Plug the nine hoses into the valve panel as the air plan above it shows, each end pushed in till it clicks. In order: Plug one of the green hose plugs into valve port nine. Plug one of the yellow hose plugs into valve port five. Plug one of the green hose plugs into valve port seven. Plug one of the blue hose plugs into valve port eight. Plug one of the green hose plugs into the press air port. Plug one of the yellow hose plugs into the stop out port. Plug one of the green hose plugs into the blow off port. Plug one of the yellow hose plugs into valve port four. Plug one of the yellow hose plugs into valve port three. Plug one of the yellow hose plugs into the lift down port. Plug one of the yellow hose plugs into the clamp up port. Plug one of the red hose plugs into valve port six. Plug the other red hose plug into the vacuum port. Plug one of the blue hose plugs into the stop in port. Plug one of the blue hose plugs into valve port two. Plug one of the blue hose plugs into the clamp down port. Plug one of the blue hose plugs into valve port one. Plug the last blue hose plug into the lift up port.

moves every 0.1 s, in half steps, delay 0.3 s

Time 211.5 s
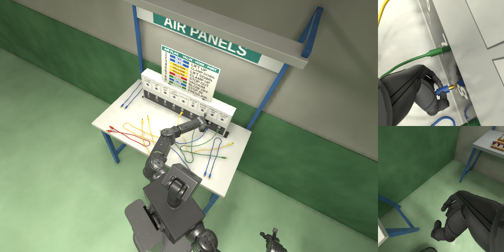C554 R631795289471578555590542488014t514521590i514558592m505537562r492534556l482533550e578751206 L573841488581558514559425469004t515473591i515452593m506462553r491464546l482465542e494787427

L500492509
L501494510
hold
Lt502476484i506523481
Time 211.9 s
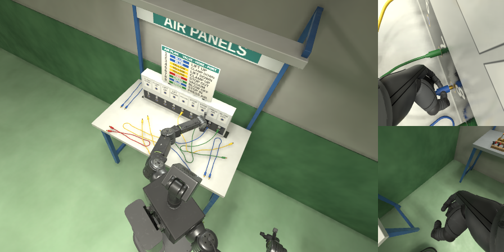C554 R631795289471578555590542488014t514521590i514558592m505537562r492534556l482533550e578751206 L573840488580558514559425469004t516473591i515452593m506462553r491464546l482465542e494787427

hold
hold
hold
hold
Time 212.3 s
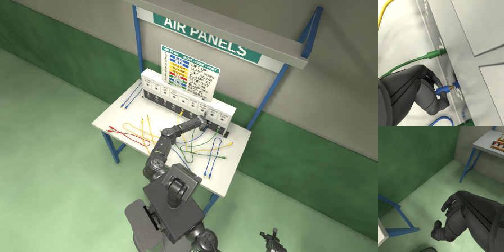C554 R631795289471578555590542488014t514521590i514558592m505537562r492534556l482533550e578751206 L573840489580558514559425469004t515473591i515451593m506462553r491464546l482465542e495786427

L503502499t503477485i505522483m500501501r500500501l500500501
L507506495t502487492i503512491m500501504r500502502l500500502
L504506489t500498498i500499497m500502506r500503505l501502506
L499504481t500503499i499494498m500500505r500502507l500502504
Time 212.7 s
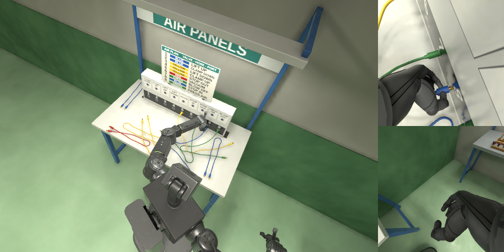C554 R631795289471578555590542488014t514521590i514558592m505537562r492534556l482533550e578751206 L573840489580558514559425469004t514473591i515451593m506462553r491464546l482465542e495786427

L492504477m500500502l500501502
L490502476t500503500i500495500m500500502l500500501
L492500482i500498500m500500504r500500502
Li500500501l500500502
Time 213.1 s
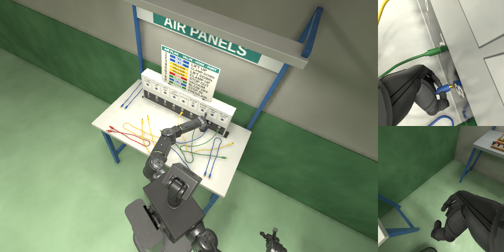C554 R631795289471578555590542487014t514521590i514558592m505537562r492534556l482533550e578751206 L574841488580558514559425469006t515474590i515448591m506463559r492467553l482467547e495787427

hold
L498498499t500498500i500502500l501501502
Lt500495501i501505500
Li501505500
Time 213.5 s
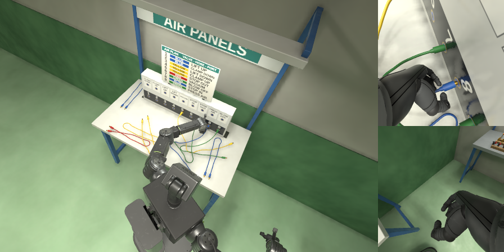C554 R631795289471578555590542487014t514521590i514558592m505537562r492534556l482533550e578751205 L573841485580558514559425469009t515476590i515445591m506463562r492466555l482467548e491788427

Lt500497500i500505500
Li500505500
Li501506500
Lt500500499i501503498
Lt501492496i502509494m500500498r500499498l500499499
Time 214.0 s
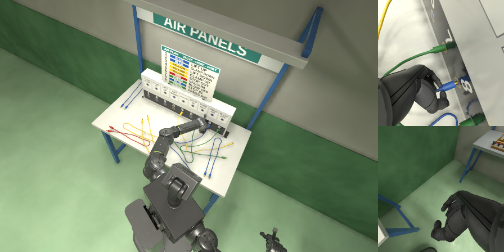C554 R631795289471578555590542488014t514521590i514558592m505537562r492534556l482533550e578751205 L573841485580558514559425469002t515471591i515450592m506463563r492467556l483468550e491788427

Lt502485492i503514490m500500497r500500497l500500498
L498498499t502482490i503517489
Lm500500497r500500498l501500498
L498496503r500500498l501500498
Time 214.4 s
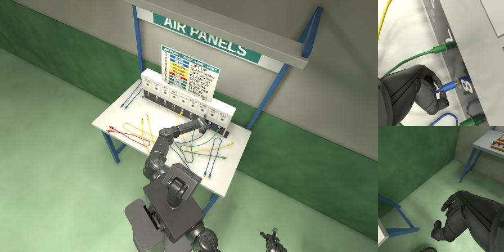C554 R631795289471578555590542487014t514521590i514558592m505537562r492534556l482533550e578751205 L573841485580558514559425469002t515472591i516452592m506463563r492467555l482468550e491788427

L502494508t502485492i503514491m500500497r500500498
L505494512t502488494i502512493r500500498l500500498
L507494516t502486492i503513491m500500497r500500498l500500498
L507496520t503484491i504515490r500500498
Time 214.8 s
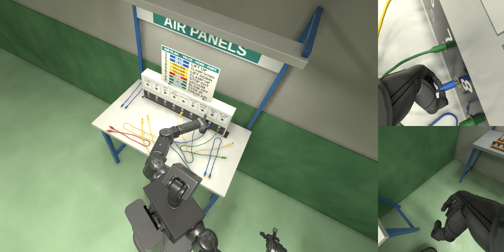C554 R631795289471578555590542487014t514521590i514558592m505537562r492534556l482533550e578751205 L573841485580558514559425469000t514470590i516455591m506463559r492466552l483467547e491788427

L508496523t503483489i504517488m500500498r500499498l500499498
Lm500500498
Lt503483489m500500498
Lr500499499l500499499
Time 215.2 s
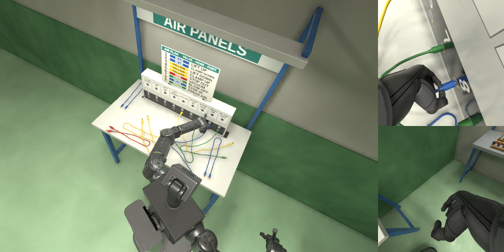C554 R631795289471578555590542488014t514521590i514558592m505537562r492534556l482533550e578751206 L573841486580558514559426469000t514469590i516455591m506463556r492466550l483467545e494788427

hold
hold
L499494506t503485491i503515490
L493492501t501495497i501505496m500501504r500501502l501501503
L488490500t500506501i499492500m500502506r500501504l501501506
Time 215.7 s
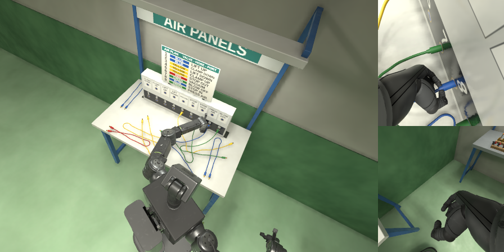C554 R631795289471578555590542488014t514521590i514558592m505537562r492534556l482533550e578751206 L574841486580558514559426469000t514468590i516455591m506463553r492465548l482466543e495787427

L482486499t500510501i498488500m500500505r500501507
L472482496t500511501i498488500m500500503
L461478487t500507500i499493500m499499504r500501503l500500502
L451478468503500499500t500502500i500498500
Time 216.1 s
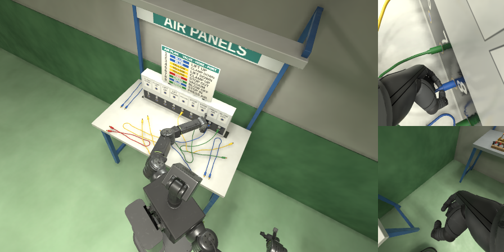C554 R631795289471578555590542487014t514521590i514558592m505537562r492534556l482533550e578751206 L574841487580558514559425469002t514471590i515450591m506464558r492465551l483467547e493787427

L445480444i500501500e407486510
L440486423501504503500m500500501
L443486413503510506500
L461486418508524514500
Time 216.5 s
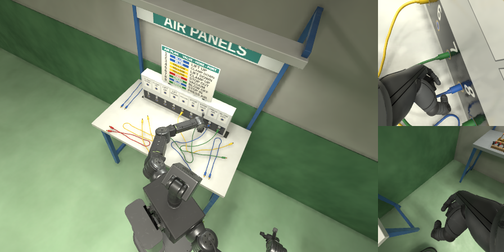C554 R631795289471578555590542488014t514521590i514558592m505537562r492534556l482533550e578751206 L567837484580557515559426469015t514479591i514441591m505463562r492467555l483467550e485787429

L480486429514536519500
L503488437520548525500
L520490440526554528500
L536496435530558528500
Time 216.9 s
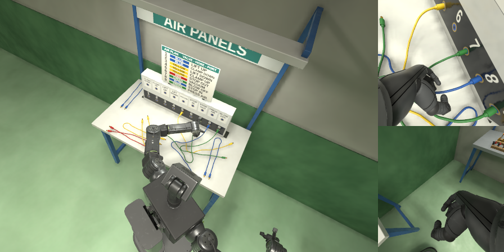C554 R631795289471578555590542488014t514521590i514558592m505537562r492534556l482533550e578751206 L559835470579561512560430461014t514479591i514442591m505463563r492467555l483467550e470784430

L545502431534558526500
L558510425538558522500
L569518422539558517500e556520495
L581528417541558514500e565526491
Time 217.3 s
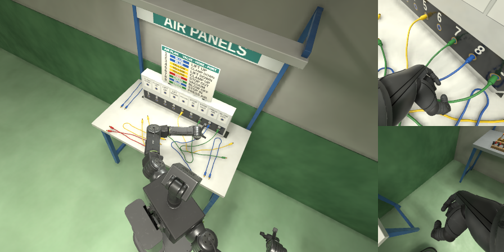C554 R631795289471578555590542487014t514521590i514558592m505537562r492534556l482533550e578751206 L561834461571571500555445438014t514479591i514442591m505463563r492467555l483467550e470783430

L590534417540558511500e572530486
L595540420540556506500e576536479
L596542428537554503500e576536474
L587542439534548501500e570532473
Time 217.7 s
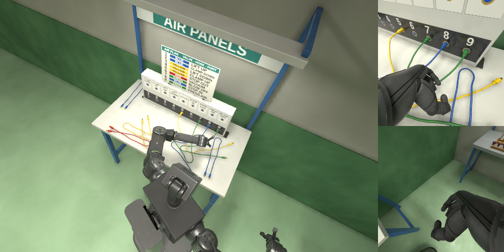C554 R631795289471578555590542487014t514521590i514558592m505537562r492534556l482533550e578751206 L574838446560580494531471409014t514479591i514442591m505463563r492467555l483467550e479786429

L579538450529540498500e560528474
L559530464521530496500
L541522477514520496500
L519512490508512498500
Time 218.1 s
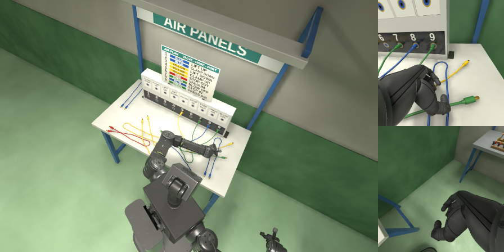C554 R631795289471578555590542487014t514521590i514558592m505537562r492534556l482533550e578751206 L590845434555583494501492400014t514479591i514442591m505463563r492467555l483467550e492792425

hold
hold
hold
hold
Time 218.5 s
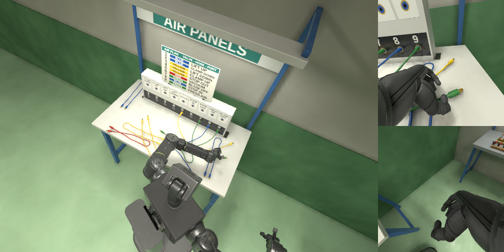C554 R631795289471578555590542487014t514521590i514558592m505537562r492534556l482533550e578752206 L598849430555583494489500401014t514479591i514442591m505463563r492467555l483467550e498795422

hold
hold
L498498503
hold
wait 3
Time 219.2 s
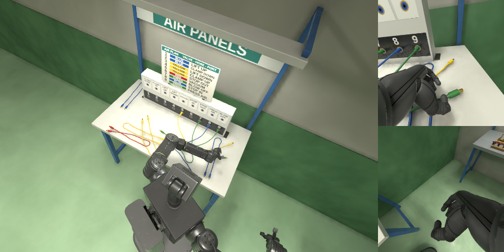C554 R631795289471578555590542488014t514521590i514558592m505537562r492534556l482533550e578752206 L598849431556583494489501401014t514479591i514442591m505463563r492467555l483467550e498795422

L503504499500498500500
L509512496
L517524494498496499500
L525532493498496499500
L524534495498496499500
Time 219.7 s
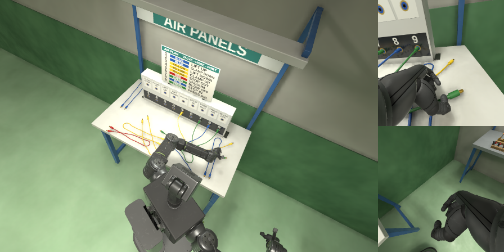C554 R631795289471578555590542488014t514521590i514558592m505537562r492534556l482533550e578752206 L598849431556583495489501401014t514479591i514442591m505463563r492467555l483467550e498795422

L518532496500496500500
L511524497
L504516497
L501508498
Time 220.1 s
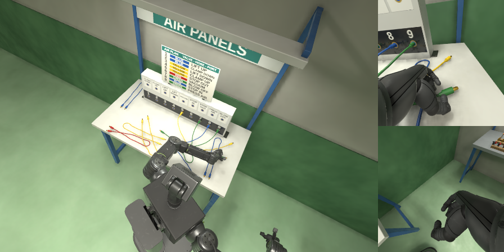C554 R631795289471578555590542487014t514521590i514558592m505537562r492534556l482533550e578752206 L602855430556583495492500400014t514479591i514442591m505463563r492467555l483467550e503798419

Ll500501500
hold
Lt500498500i500503500
Lt501495500i501505500l500500501
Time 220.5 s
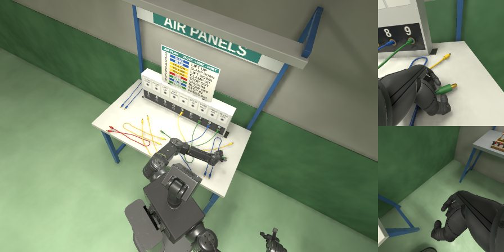C554 R631795289471578555590542488014t514521590i514558592m505537562r492534556l482533550e578752206 L603857430556583496492500400014t514479591i514442591m505463563r492467555l483467550e505800417

hold
Li501505500
Li500505500
Lt500498500i500505500
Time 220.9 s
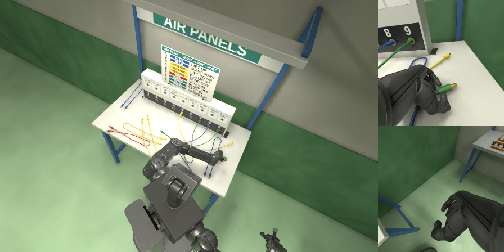C554 R631795289471578555590542488014t514521590i514558592m505537562r492534556l482533550e578752206 L603857430555583496492500400009t514476591i515445592m505463563r492467555l482467549e505800417

Lt500501500i501505500
Lt500497498i501505498m500500499
Lt501487493i502513492m500500498r500499498l500500499
Lt503478487i504519486m500500497r500500497l500500498
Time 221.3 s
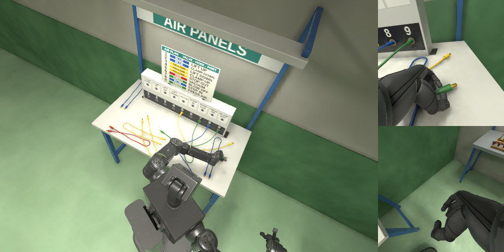C554 R631795289471578555590542488014t514521590i514558592m505537562r492534556l482533550e578752206 L603857430555583496492500400005t515474591i515450592m505463563r492467555l482467550e505800417

L498500499t503477486i503521484m500500497
L498492499t503476485m500500497r500500498l501499498
L498480499i504521484m500500497r500500498l501499498
L497460501t503477486i504521485r500500498e497480514
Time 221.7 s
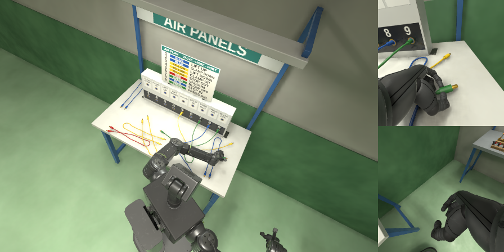C554 R631795289471578555590542488014t514521590i514558592m505537562r492534556l482533550e578752206 L603857430555583496492500400004t515474591i517452592m505463560r492466553l482467548e505800417

L497444501t502481489i503517488m500500497r500500498l500500498e492474518
L496446500t501486493i502513492r500500498e495474518
L498456499t501487493m500500498r500500498l500500498
L497474501m500500498r499499498
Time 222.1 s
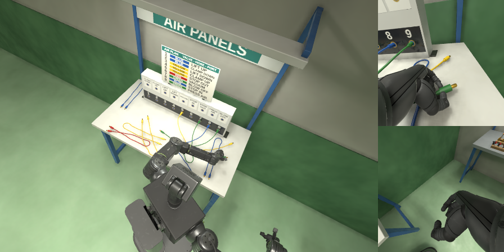C554 R631795289471578555590542488014t514521590i514558592m505537562r492534556l482533550e578752206 L604853430556583496493500400003t515473591i515452593m505463557r492466551l483466546e505799418

hold
hold
Lm500499499r500499499l500499499
hold
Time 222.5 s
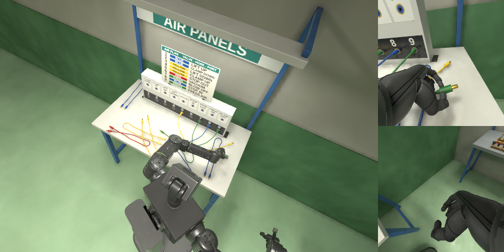C554 R631795289471578555590542488014t514521590i514558592m505537562r492534556l482533550e578751205 L603847430556583496493500400003t514473591i518452593m505463554r492466548l482466544e504795420

hold
L490484501496494500500
L483464502488486500500
L468430505477474501500
L454402509468462500500t503486493i501514491r500499500e482460529
L445382513462456499500t503484491i501516489e478426543
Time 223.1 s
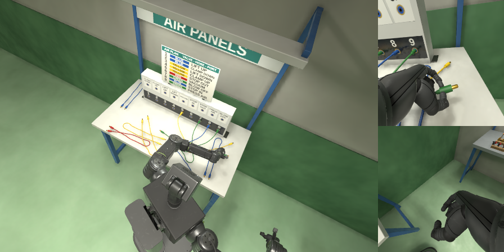C554 R631795289471578555590542488014t514521590i514558592m505537562r492534556l482533550e578751206 L603846430556583496493500400004t514473591i518452593m505462553r492465547l482465543e504795420

L439370519460452498500t504482490i503518488e479378554
L434368527459450495500t503480488i504519486e470354554
L430370539458450493500t503478486i505520484e457352544
L426378550458450490500t504476484i506522482e440364533
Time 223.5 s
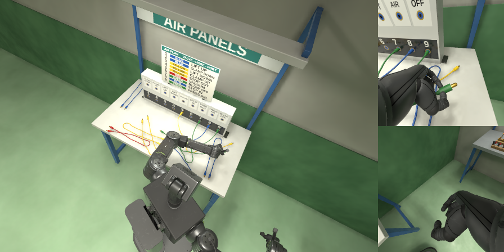C554 R631795289471578555590542488014t514521590i514558592m505537562r492534556l482533550e578751205 L597832431558582493512484402004t515473591i515452593m505462553r492464547l482465543e500789425

Re502500501 L425388564459450486500e431380521
L424408581460450482500e420404512
L425432598460448477500t503476484e416436506
L428466608462448474500e421472502
